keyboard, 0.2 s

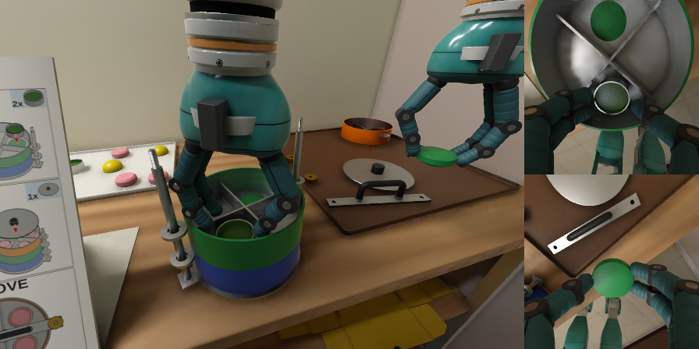R 245 117 273, 0 100 0, 94 -1 -35, 38, tips 0 -28 145, 12 27 146, -12 27 146. L -29 156 176, -6 100 6, 96 8 -29, 43, tips 0 31 146, 12 -29 147, -12 -30 147. Base. Head 30 30. Camera 260, 0 50 87, 100 0 0

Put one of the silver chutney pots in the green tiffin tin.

R> x15 L> r22 w3
